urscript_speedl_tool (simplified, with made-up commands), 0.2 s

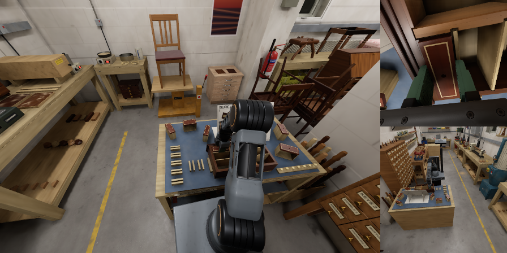R 200 682 494, 0 100 -1, 13 -1 -99, 36. Base. Head -11 45. Camera 1562, 0 70 71, 100 0 0

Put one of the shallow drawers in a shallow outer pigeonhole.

speedl(in_tool([0.000, 0.000, 0.000, 0.00, 0.00, 0.00]), a=5)
rq_move(116)
set_base([0.000, 0.000, 0.00])
set_head([0.00, 0.00])
